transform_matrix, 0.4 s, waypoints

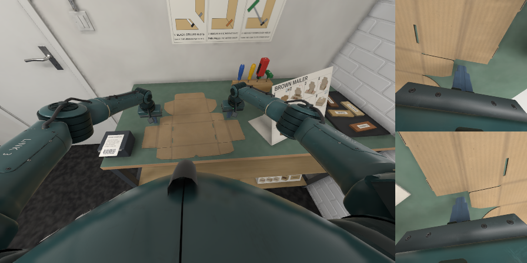R 651 -234 31, 20 0 -98, -3 100 -1, 0. L 644 197 29, 20 1 -98, -2 100 1, 0. Base. Head -4 51. Camera 105 -6 586, 62 -5 -78, -8 -100 0
right matrix: -0.979 -0.029 0.202 0.651 -0.030 1.000 0.000 -0.234 -0.202 -0.006 -0.979 0.031; gripper: 0.000
left matrix: -0.980 -0.019 0.197 0.644 -0.017 1.000 0.011 0.197 -0.197 0.007 -0.980 0.029; gripper: 0.000
base: 0.000 0.000 0.000
head: -0.078 0.899

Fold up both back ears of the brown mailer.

right matrix: -0.978 -0.028 0.207 0.660 -0.030 1.000 -0.003 -0.236 -0.207 -0.010 -0.978 0.010
left matrix: -0.979 -0.019 0.202 0.648 -0.017 1.000 0.014 0.198 -0.202 0.011 -0.979 0.010
